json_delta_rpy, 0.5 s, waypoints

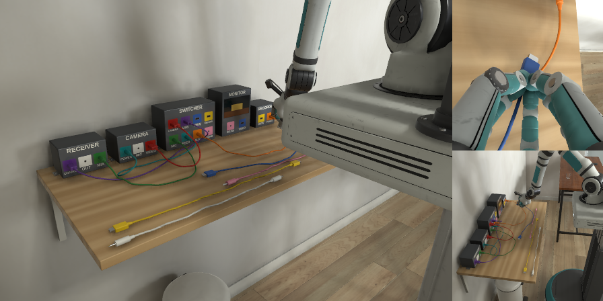R 578 -281 989, 54 -43 -72, -72 -68 -14, 5, tips 0 -9 146, 4 0 145, 7 10 148, -3 11 144, -9 -3 144. Base. Camera -161 588 1336, 71 -59 -38, -63 -77 1

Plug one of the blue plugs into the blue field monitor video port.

{"arm": {"position": {"x": 63.3, "y": 45.6, "z": -8.0}, "rotation": {"roll": -2.8, "pitch": -0.6, "yaw": 21.9}, "grip": 0.20, "thumb": {"thumb_x": 0.0, "thumb_y": 28.0, "thumb_z": -22.0}, "index": {"index_x": -33.5, "index_y": 9.0, "index_z": -33.0}, "middle": {"middle_x": -25.0, "middle_y": -34.0, "middle_z": -38.0}, "ring": {"ring_x": 16.0, "ring_y": -29.0, "ring_z": -28.0}, "little": {"little_x": 31.0, "little_y": 11.0, "little_z": -29.0}}}
